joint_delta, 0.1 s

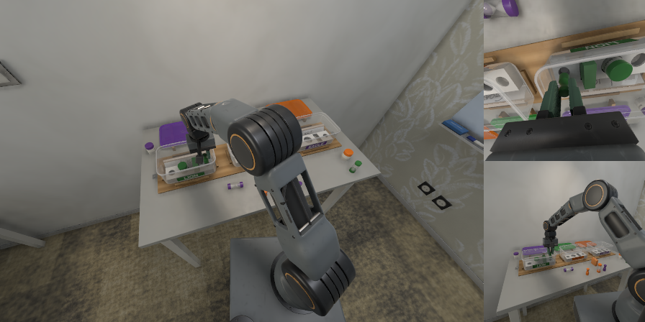R joints -35 35 87 0 59 20, 480 297 92, 0 0 -100, -27 96 0, 17. Torso joints 479. Base. Head -2 52. Camera 15 164 642, 61 -2 -79, -3 -100 0

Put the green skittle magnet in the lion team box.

R500513507500481500496 B500500500 E499500
